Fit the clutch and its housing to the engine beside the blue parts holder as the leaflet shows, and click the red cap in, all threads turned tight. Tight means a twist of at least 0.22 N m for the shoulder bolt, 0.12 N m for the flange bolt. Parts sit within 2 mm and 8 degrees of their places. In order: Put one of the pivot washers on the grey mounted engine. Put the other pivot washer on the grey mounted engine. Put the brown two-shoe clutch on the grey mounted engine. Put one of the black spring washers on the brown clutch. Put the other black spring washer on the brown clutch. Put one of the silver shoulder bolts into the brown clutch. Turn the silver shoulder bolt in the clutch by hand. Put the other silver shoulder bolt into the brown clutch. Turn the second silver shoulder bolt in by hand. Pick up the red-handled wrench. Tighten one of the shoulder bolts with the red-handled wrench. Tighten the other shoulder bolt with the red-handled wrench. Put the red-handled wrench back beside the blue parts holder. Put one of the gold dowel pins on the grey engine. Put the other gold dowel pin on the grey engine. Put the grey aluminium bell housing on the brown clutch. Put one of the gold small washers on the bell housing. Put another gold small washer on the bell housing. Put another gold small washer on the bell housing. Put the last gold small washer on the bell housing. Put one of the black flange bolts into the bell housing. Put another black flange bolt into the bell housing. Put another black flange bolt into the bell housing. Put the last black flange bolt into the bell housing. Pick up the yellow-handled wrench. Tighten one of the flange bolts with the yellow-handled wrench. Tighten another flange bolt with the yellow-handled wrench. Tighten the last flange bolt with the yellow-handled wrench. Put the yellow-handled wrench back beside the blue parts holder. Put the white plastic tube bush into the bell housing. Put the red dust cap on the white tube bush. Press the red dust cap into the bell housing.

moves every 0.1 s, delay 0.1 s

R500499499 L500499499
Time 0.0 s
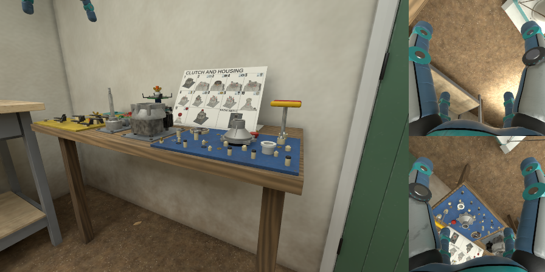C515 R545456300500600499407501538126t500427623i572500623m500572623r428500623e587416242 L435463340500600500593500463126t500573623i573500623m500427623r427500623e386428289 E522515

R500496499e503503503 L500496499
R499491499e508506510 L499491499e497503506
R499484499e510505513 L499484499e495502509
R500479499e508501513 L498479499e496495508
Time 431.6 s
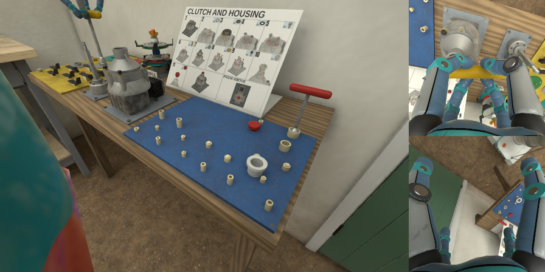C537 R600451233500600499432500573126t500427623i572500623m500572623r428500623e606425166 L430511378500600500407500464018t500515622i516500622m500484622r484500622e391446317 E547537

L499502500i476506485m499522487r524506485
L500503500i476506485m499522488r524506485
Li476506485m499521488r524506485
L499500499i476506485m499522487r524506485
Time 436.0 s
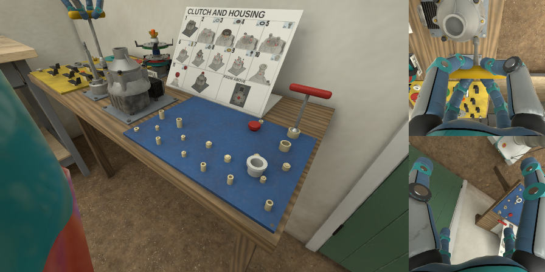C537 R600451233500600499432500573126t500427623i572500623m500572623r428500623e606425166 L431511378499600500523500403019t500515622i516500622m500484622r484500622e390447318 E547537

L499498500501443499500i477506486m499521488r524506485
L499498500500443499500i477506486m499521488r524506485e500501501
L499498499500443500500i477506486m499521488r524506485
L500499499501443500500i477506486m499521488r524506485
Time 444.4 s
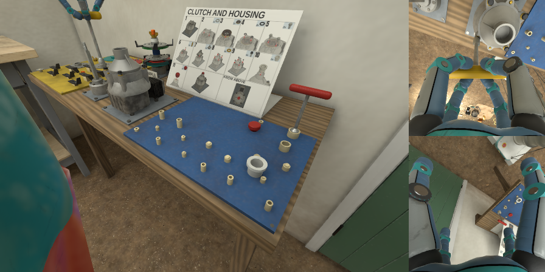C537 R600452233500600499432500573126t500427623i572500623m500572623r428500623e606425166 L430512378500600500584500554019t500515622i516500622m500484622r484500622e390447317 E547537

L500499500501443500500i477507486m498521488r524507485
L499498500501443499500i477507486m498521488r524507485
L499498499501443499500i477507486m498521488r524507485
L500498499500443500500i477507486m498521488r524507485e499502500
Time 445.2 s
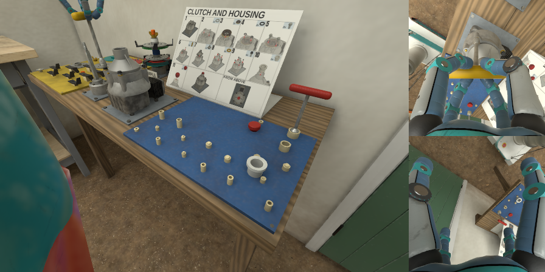C537 R600452233500600499432501573126t500427623i572500623m500572623r428500623e606425166 L430512378500600500436500577019t500515622i516500622m500484622r484500622e390446317 E547537

L500499500500443500500i477507486m498521488r524507485
L500499500501443500500i477507486m498521488r524507485
L500498500501445499500i477507486m498521488r524507485
L499498499500454499500i477507486m498520488r524507485e499502500
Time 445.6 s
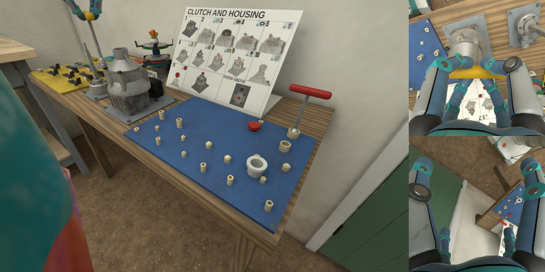C537 R600452233500600499432501573126t500427623i572500623m500572623r428500623e606425166 L430512378500600500400500504019t500515622i516500622m500484622r484500622e391445317 E547537

L499499499500466500500i477507486m498520488r524507485
L500499500500482500500i477507486m498521488r524507485
L500499500500494500500i477507486m498521488r524507485
Li477507486m498520488r524507485
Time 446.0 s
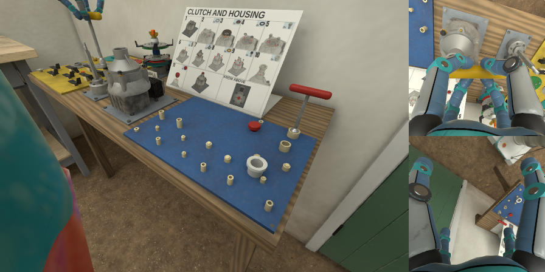C537 R600452233500600499432500573126t500427623i572500623m500572623r428500623e606425166 L430512378500600500407500463019t500515622i516500622m500484622r484500622e391446317 E547537

Li477507486m498520488r524507485
Li477507486m498520488r524507485
L500498500i477507486m498520488r524507485
L501499500i477507486m498520488r524507485
L501500500i477507486m498520488r524507485
L500502500i477507486m498520488r524507485
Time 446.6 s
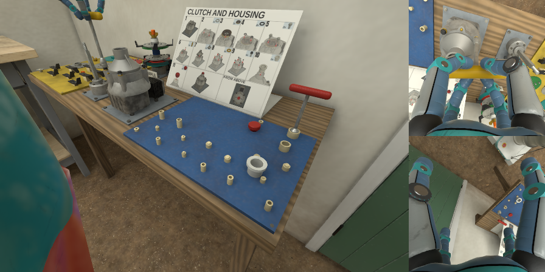C537 R600452233500600499432500573126t500427623i572500623m500572623r428500623e606425166 L431512378500600500407500463019t500515622i516500622m500484622r484500622e391446318 E547537

L499503500i477507486m498520488r524507485
L499503499i477507486m498520488r524507485
Li477507486m498520488r524507484
Li477507486m498520488r524507484
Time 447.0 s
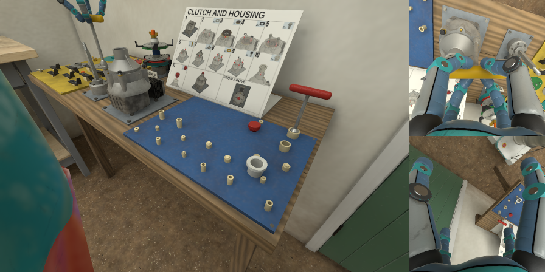C537 R600452233500600499432500573126t500427623i572500623m500572623r428500623e606425166 L431513378500600500407500463019t500515622i516500622m500484622r484500622e391446318 E547537

Li477507486m498520488r524507484
Li477507486m498520489r524507485
L500500500500501500500i477507486m498520489r524507485
L500500500500511500500i477507486m498520489r524507485
L499499500500523500500i477507486m498520489r524507485
L499499499500537500500i477507486m498520488r524507485
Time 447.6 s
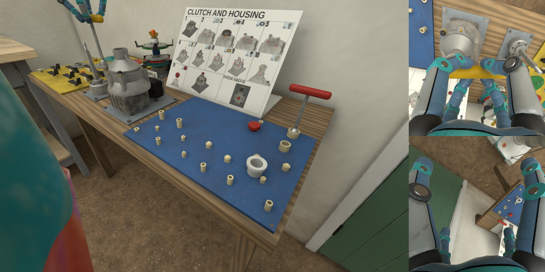C537 R600452233500600499432500573126t500427623i572500623m500572623r428500623e606425166 L431513378500600500405500469019t500515622i516500622m500484622r484500622e391446318 E547537

L500499499500548500500i477507486m498520488r524507485
L500499499499554500500i477507486m498520488r524507485
L500499500499555501500i477507486m498520489r524507485
L501499500500555500500i477507486m498520489r524507485
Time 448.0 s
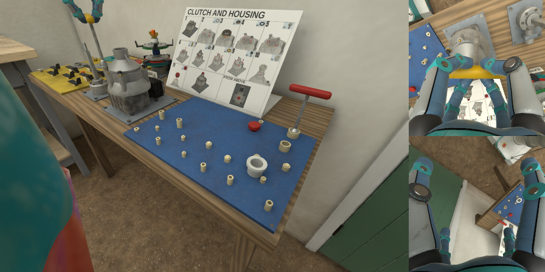C537 R600452233500600499432500573126t500427623i572500623m500572623r428500623e606425166 L431513378500600500406500533019t500515622i516500622m500484622r484500622e391446318 E547537

L501499499500556500500i477507486m498520488r524507485e499503500
L499499499500556500500i477507486m498520488r524507485
L499500500499555500500i477507486m498520488r524507485
L499500500499555501500i477507486m498520488r524507485
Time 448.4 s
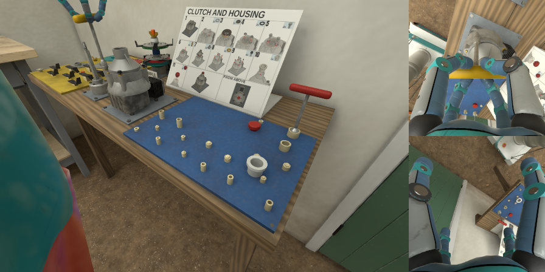C537 R600452233500600499432500573126t500427623i572500623m500572623r428500623e606425166 L431513378500600500460500592019t500515622i516500622m500484622r484500622e391446318 E547537

L500499499500556501500i477507486m498520489r524507485
L500500499500556500500i477507486m498520489r524507485
L499500500499555500500i477507486m498520488r524507485
L499499500499555500500i477507486m498520488r524507485
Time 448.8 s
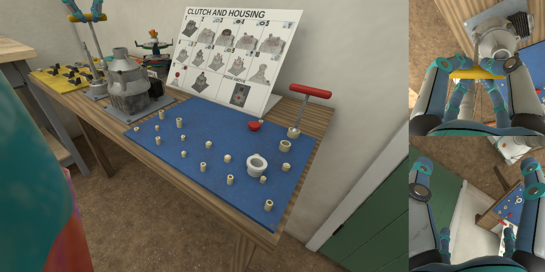C537 R600452233500600499432500573126t500427623i572500623m500572623r428500623e606425166 L431513378500600500539500592019t500515622i516500622m500484622r484500622e391446318 E547537

L500500500500556500500i477507486m498520489r524507485e498503500
L500500499500556500500i477507486m498520489r524507485
L499500499500555501500i477507486m498520489r524507485
L499500500499555501500i477507486m498520489r524507485
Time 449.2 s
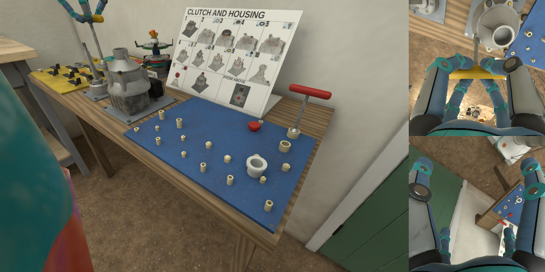C537 R600452233500600499432500573126t500427623i572500623m500572623r428500623e606425166 L431513378500600500594500534019t500515622i516500622m500484622r484500622e391447318 E547537

L499500500499556501500i477507486m498520489r524507485
L500500500499556500500i477507486m498520488r524507485
L499500500500555500500i477507486m498520488r524507485
L499500500500555500500i477507486m498520488r524507485
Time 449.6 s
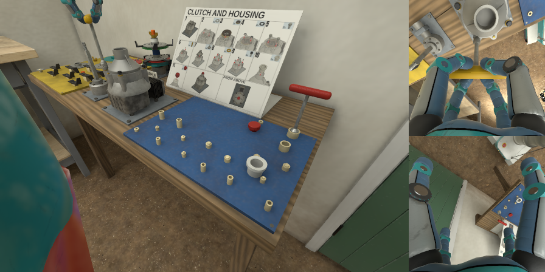C537 R600452233500600499432500573126t500427623i572500623m500572623r428500623e606425166 L431513378500600500589500454019t500515622i516500622m500484622r484500622e391447318 E547537

L499500500500555500500i477507486m498520489r524507485
L500500500499555501500i477507486m498520489r524507485e499504501
L500500500499553501500i477507486m498520489r524507485
L500500500500543500500i477507486m498520489r524507485
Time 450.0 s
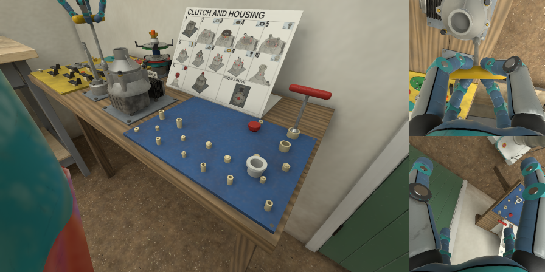C537 R600452233500600499432500573126t500427623i572500623m500572623r428500623e606425166 L431513378500600500528500404019t500515622i516500622m500484622r484500622e390447318 E547537

L499500500500530500500i477507486m498520489r524507485
Li477507486m498520489r524507485
L500499500500500500500i477507486m498520489r524507485
L500497500500495500500i477507486m498520489r524507485
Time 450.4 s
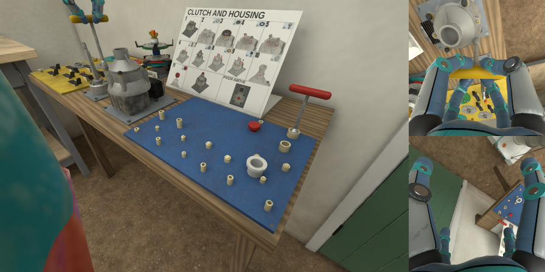C537 R600452233500600499432500573126t500427623i572500623m500572623r428500623e606425166 L431514378500600500482500402019t500515622i516500622m500484622r484500622e390448318 E547537

L500494500500492500500i477507486m498520489r524507485
L500494500501479500500i477507486m498520489r524507485
L499496500501463500500i477507486m498520488r524507485
L499497500500451499500i477507486m498520488r524507485
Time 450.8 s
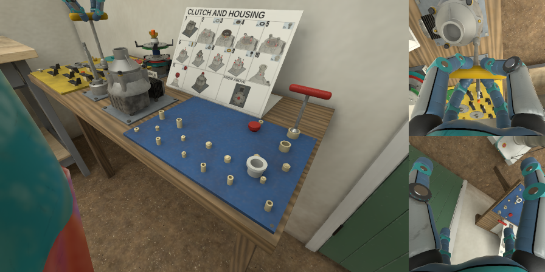C537 R600452233500600499432500573126t500427623i572500623m500572623r428500623e606425166 L431512378500600500499500400019t500515622i516500622m500484622r484500622e390447318 E547537

L500498500500445499500i477507486m498520489r524507485
L500499499501443500500i477507486m498520489r524507485
L500498499501443500500i477507486m498520489r524507485
L500498500501442499500i477507486m498520489r524507485e499502500
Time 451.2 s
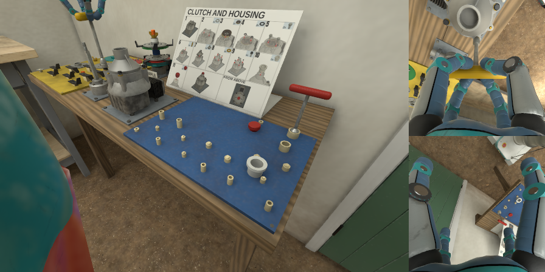C537 R600452233500600499432501573126t500427623i572500623m500572623r428500623e606425166 L431512378500600500569500428019t500515622i516500622m500484622r484500622e391447318 E547537

L500498500501442499500i477507486m498520489r524507485
L500498500500442500500i477507486m498520489r524507485
L500499499500442500500i477507486m498520489r524507485
L500499499501442499500i477507486m498520489r524507485
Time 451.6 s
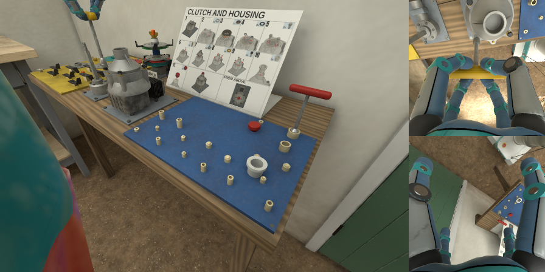C537 R600452233500600499432501573126t500427623i572500623m500572623r428500623e606425166 L431512378500600500600500505019t500515622i516500622m500484622r484500622e391447318 E547537

L500499499501442499500i477507486m498520489r524507485
L499498500501442500500i477507486m498520489r524507485
L500498500500444500500i477507486m498520489r524507485
L500498500500454500500i477507486m498520489r524507485e499503500
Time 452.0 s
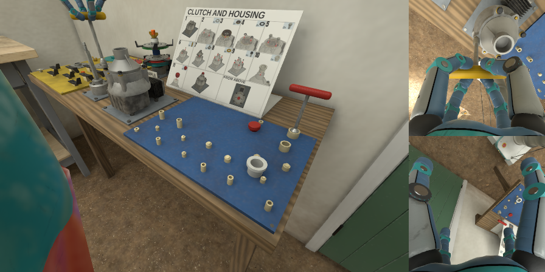C537 R600452233500600499432500573126t500427623i572500623m500572623r428500623e606425166 L431512378500600500562500579019t500515622i516500622m500484622r484500622e391446318 E547537

L500499500500467500500i477507486m498520489r524507485
L500498500501482500500i477507486m498520489r524507485
Li477507486m498520489r524507485
L499498499500499500500i477507486m498520489r524507485
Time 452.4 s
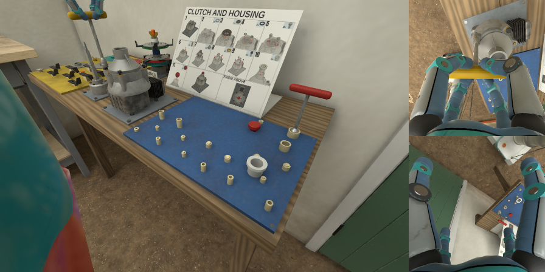C537 R600452233500600499432500573126t500427623i572500623m500572623r428500623e606425166 L431512378500600500515500599019t500515622i516500622m500484622r484500622e391447318 E547537

Li477507486m498520489r524507485
Li477507486m498520489r524507485
Li477507486m498520489r524507485
L499500499i477507486m498520489r524507485
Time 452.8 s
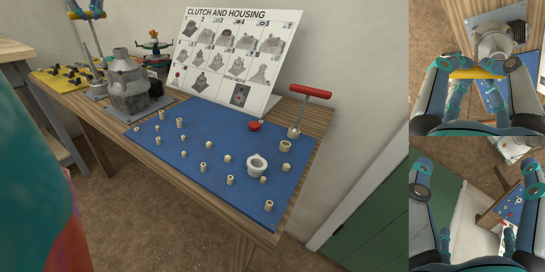C537 R600452233500600499432500573126t500427623i572500623m500572623r428500623e606425166 L431512378500600500514500599019t500515622i516500622m500484622r484500622e391447318 E547537

L499501499i477507486m498520489r524507485
L500502499i477507486m498520489r524507485
L500502500i477507486m498520489r524507485
L500503500i477507486m498520489r524507485
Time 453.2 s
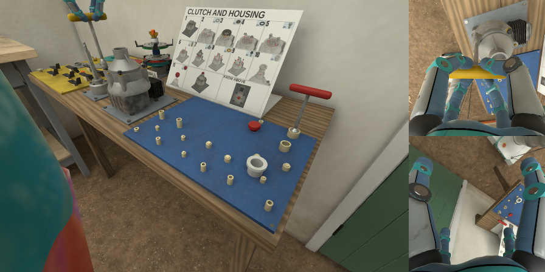C537 R600452233500600499432500573126t500427623i572500623m500572623r428500623e606425166 L431513378500600500514500599019t500515622i516500622m500484622r484500622e391447318 E547537

Li477507486m498520489r524507485
Li477508486m498520489r524507485
Li477508486m498520489r524507485
Li477508486m498520489r524507485
L499500499500501500500i477508486m498520489r524507485
L499500499500510500500i477508486m498520489r524507485
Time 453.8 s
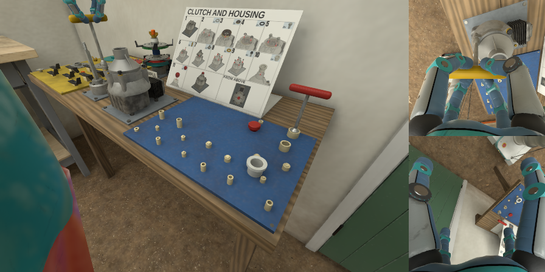C537 R600452233500600499432500573126t500427623i572500623m500572623r428500623e606425166 L431513378500600500514500599019t500515622i516500622m500484622r484500622e391447318 E547537

L499499500500522500500i477508486m498520489r524507485
L500499500499537500500i477508486m498520489r524507485
L500500500499548500500i477508486m498520489r524507485
L500500499500552500500i477508486m498520488r524507485
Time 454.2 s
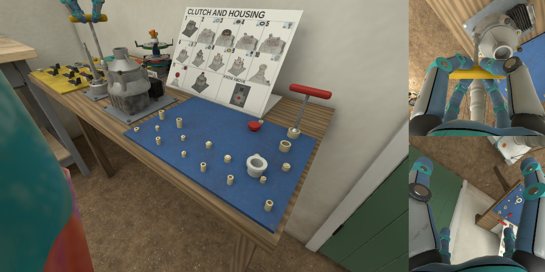C537 R600452233500600499432500573126t500427623i572500623m500572623r428500623e606425166 L431513378500600499552500585019t500515622i516500622m500483622r484500622e391447318 E547537

L499499499500553500500i478508486m498520488r524507485
L499499499499554501500i478508486m498520489r524507485
L499499500499552501500i478508486m498520489r524507485
L500499500500543500500i478508486m498520488r524507484
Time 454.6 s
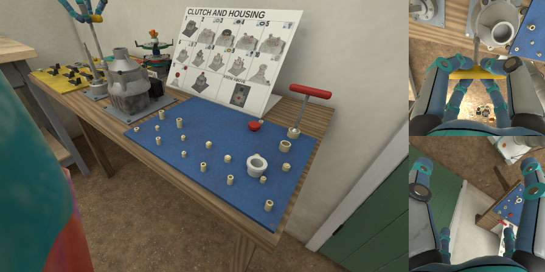C537 R600452233500600499432500573126t500427623i572500623m500572623r428500623e606425166 L431513378500600499597501524019t500515622i516500622m500483622r484500622e391446318 E547537

L499499500500531500500i478508487m498521488r525507484
L499499499500517500500i478508487m498521488r525507484
Li479508487m498521488r525507484
Li479508487m498521488r525507484
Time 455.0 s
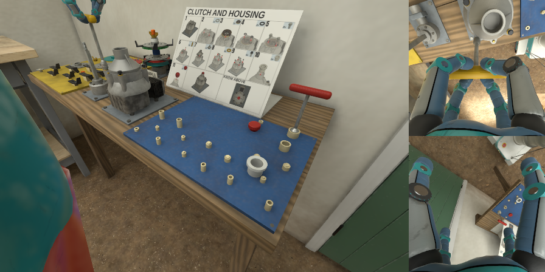C537 R600452233500600499432500573126t500427623i572500623m500572623r428500623e606425166 L431513378500600500599500486019t500515622i515500622m500483622r484500622e391446318 E547537

Li479508487m498521488r525507484
L499499500500500500500i479508487m498521488r525507484
L500499500500494500500i479508487m498521488r525507484
L500499500500489500500i479508487m498521488r524507484
L500496500500492500500i479508487m498521488r524507485e499502500
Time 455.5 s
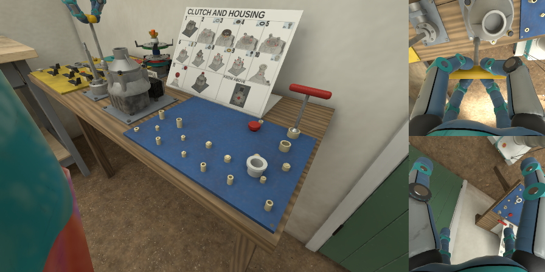C537 R600452233500600499432500573126t500427623i572500623m500572623r428500623e606425166 L431513378500600500600500493019t500515622i515500622m500483622r484500622e391446318 E547537

L499492500500496500500i479508487m498521488r524507485e498503499
L500488500500495500500i479508487m498521488r524507485
L500487499500490500500i479508487m498521488r524507485
L501484499501480500500i479508487m498521488r524507485
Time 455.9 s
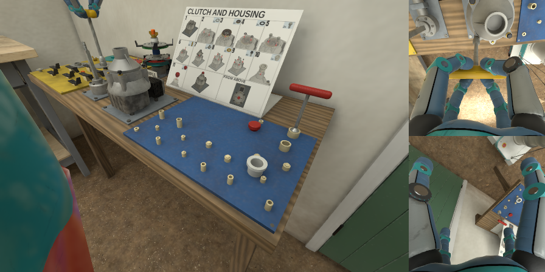C537 R600452233500600499432500573126t500427623i572500623m500572623r428500623e606425166 L431510378500600500600500503019t500515622i515500622m500483622r484500622e391447318 E547537

L501482500501471500500i479508487m498521488r524507485
L504478500500460500500i479508487m498521488r524507485
L509475501500452499500i479508487m498521488r524507485
L515476502501448499500i479508487m498521488r524507485
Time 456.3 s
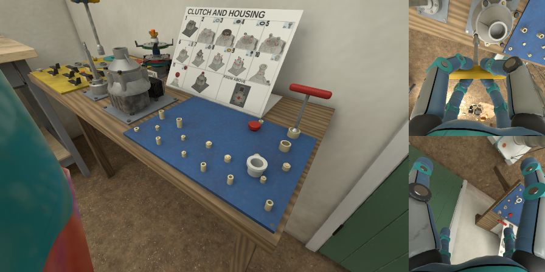C537 R600451233500600499432501573126t500427623i572500623m500572623r428500623e606425166 L433502378500600500587500549019t500515622i515500622m500483622r484500622e391446318 E547537

L521481503501447500500i479508487m498521488r524507485
L523488503500450500500i479508488m498521488r524507485
L523493503500455499500i479508488m498521488r524507485
L519497502500462499500i479508488m498521488r524507485
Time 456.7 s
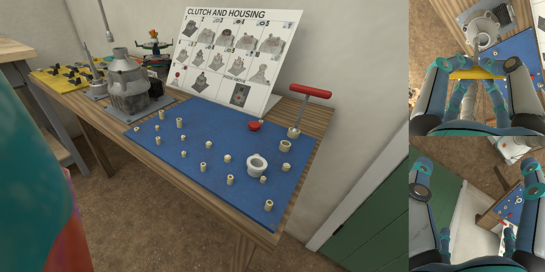C537 R600452233500600499432500573126t500427623i572500623m500572623r428500623e606425166 L441496379500600500530500595019t500515622i516500622m500483622r484500622e395447322 E547537

L517500502500466500500i479508487m498521488r524507485
L518502502501464500500i479508487m498521488r524507485
L521504503501459500500i479508487m498521488r524507485
L523507503500454499500i479508487m498521488r524507485
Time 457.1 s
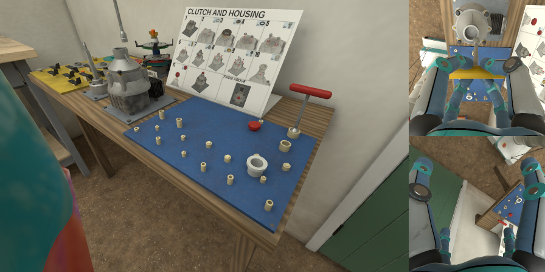C537 R600452233500600499432500573126t500427623i572500623m500572623r428500623e606425166 L450496381500600500476500597019t500515622i516500622m500483622r484500622e399448327 E547537

L524510503500451499500i479508488m498521488r524507485
L519513503501455500500i479508488m498521488r524507485e512503510
L512514501500462500500i479508488m498521488r524507485e508500506
L506510500500473499500i479508488m498521488r524507485
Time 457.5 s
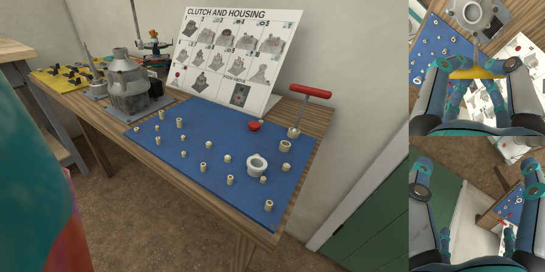C537 R600452233500600499432500573126t500427623i572500623m500572623r428500623e606425166 L458502382500600500421500562019t500515622i516500622m500483622r484500622e404450332 E547537

L501506499500484500500i479508488m498521488r524507485
L499503500500491500500i479508488m498521488r524507485
L500501500500495500500i479508488m498521488r524507485
Li479508488m498521488r524507485
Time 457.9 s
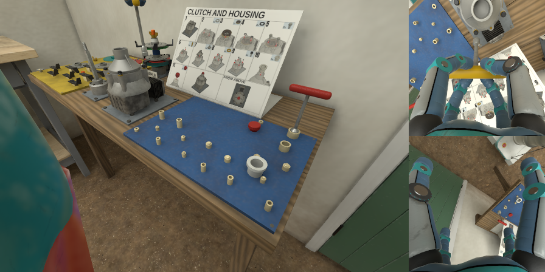C537 R600452233500600499432501573126t500427623i572500623m500572623r428500623e606425166 L460505382500600500409500542019t500515622i516500622m500483622r484500622e406451333 E547537

Li479508488m498521488r524507485
Li479508488m498521488r524507485
Li479508488m498521488r524507485
L499499499500499500500i479508488m498521488r524507485
L498500499500495500500i479508488m498521488r524507485
L497501498501490500500i479508488m498521488r524507485
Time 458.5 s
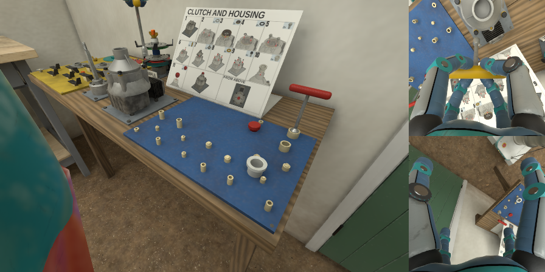C537 R600452233500600499432500573126t500427623i572500623m500572623r428500623e606425166 L460505382500600500408500540019t500515622i516500622m500483622r484500622e406451333 E547537

L496502497501482500500i479508488m498521488r524507485
L496503497500475499500i479508488m498521488r524507485
L496504497500474499500i479508488m498521488r524507485
L496505498500476500500i479508488m498521488r524507485
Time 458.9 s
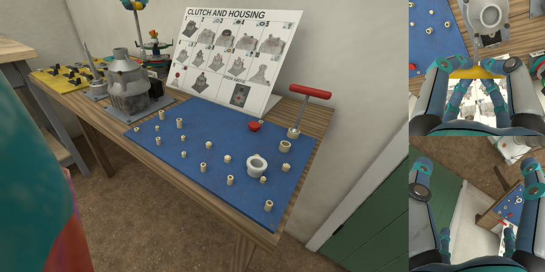C537 R600452233500600499432500573126t500427623i572500623m500572623r428500623e606425166 L458507381500600500401500512019t500515622i516500622m500483622r484500622e404451332 E547537

L496506498500483500500i479508488m498521488r524507485
L497505499500490500500i479508488m498521488r524507485
L499502499i479508488m497521487r524507485
L500500499500499500500i479508488m497521487r524507485
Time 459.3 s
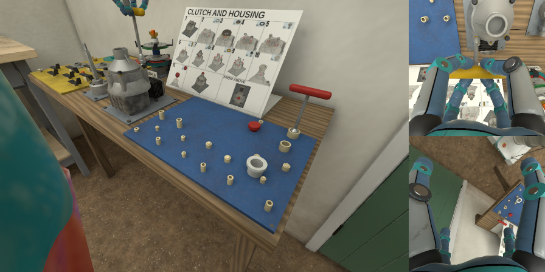C537 R600452233500600499432500573126t500427623i572500623m500572623r428500623e606425166 L457510381500600500401500490019t500515622i516500622m500483622r484500622e403451331 E547537

Li479508488m497521488r524507485
Li479508488m497521488r524507485
Li479508488m497521488r524507485
Li479508488m497521488r524507485
Li479508488m497521488r524507485
Li479508488m497521488r524507485
L499499500i479508488m497521488r524507485
L499501500i479508488m497521488r524507485
L500502499i479508488m497521488r524507485
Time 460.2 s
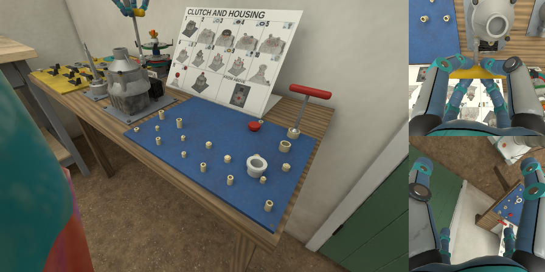C537 R600452233500600499432500573126t500427623i572500623m500572623r428500623e606425166 L457510381500600500401500490019t500515622i516500622m500483622r484500622e403451331 E547537

L500503499i479508488m497521488r524507485
L500503499i479508488m497521488r524507485
Li479508488m497521488r524507485
Li479508488m497521488r524507485
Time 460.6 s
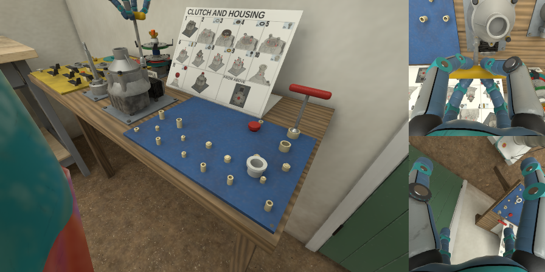C537 R600452233500600499432500573126t500427623i572500623m500572623r428500623e606425166 L457512381500600500401500490019t500515622i516500622m500483622r484500622e403451332 E547537

Li479508488m497521488r524507485
L499499500i479508488m497521488r524507485
L499499500500502500500i479508488m497521488r524507485
L499499499500511500500i479508488m497521488r524507485
L500498499500522500500i479508488m497521488r524507485
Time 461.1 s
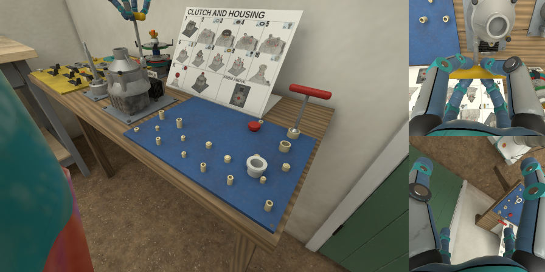C537 R600452233500600499432500573126t500427623i572500623m500572623r428500623e606425166 L457512381500600500400500493019t500515622i516500622m500483622r484500622e403451332 E547537

L500498500500536500500i479508488m497521488r524507485
L500499500500548500500i479508488m497521488r524507485
L500499499500553500500i479508488m497521488r524507485
L500499499500555501500i479508488m497521488r524507485
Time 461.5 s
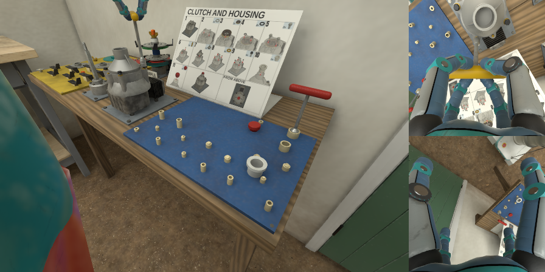C537 R600452233500600499432500573126t500427623i572500623m500572623r428500623e606425166 L457512381500600500413500548019t500515622i516500622m500483622r484500622e403451331 E547537

L500499500500555501500i479508488m497521488r524507485
L500499500499555500500i479508488m497521488r524507485
L499499499499555500500i479508488m497521488r524507485
L499499499500556500500i479508488m497521488r524507485
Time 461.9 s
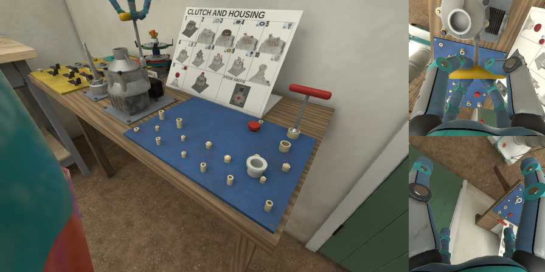C537 R600452233500600499432500573126t500427623i572500623m500572623r428500623e606425166 L457512381501600500475501597019t500515622i516500622m500483622r484500622e403452332 E547537

L499499499500556501500i479508488m497521488r524507485
L500499499500555501500i479508488m497521488r524507485
L500499500500555500500i479508488m497521488r524507485
L499499500499555500500i479508488m497521488r524507485
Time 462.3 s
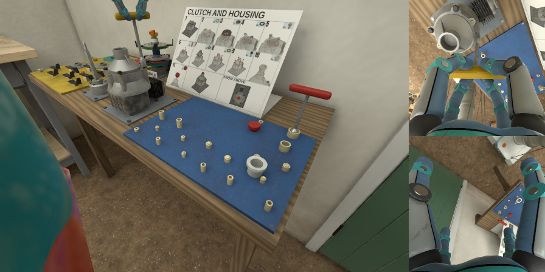C537 R600452233500600499432500573126t500427623i572500623m500572623r428500623e606425166 L457512381500600500554500584019t500515622i516500622m500483622r484500622e403452332 E547537

L499499499499555501500t499483490i479508488m497521488r524507485
L500499499500555501500t499483490i479508488m497521488r524507485
L500499500500555500500t499483490i480508488m497521488r524507485e501497499
L499499500499555500500t499483490i480508488m497521488r524507485
